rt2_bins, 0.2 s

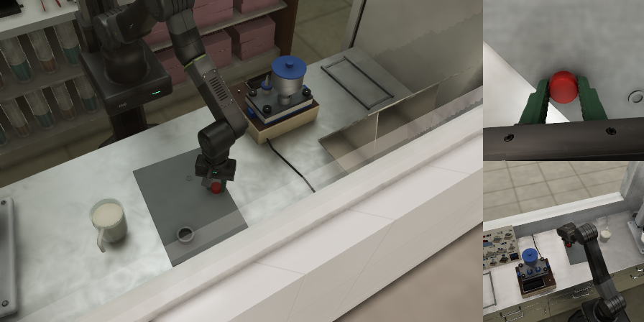R 650 41 24, 0 -1 -100, -64 -77 1, 32. Base. Camera 1285 -295 1099, -50 34 -80, 52 85 3

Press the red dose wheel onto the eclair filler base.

0 127 128 144 128 128 128 255 128 128 128
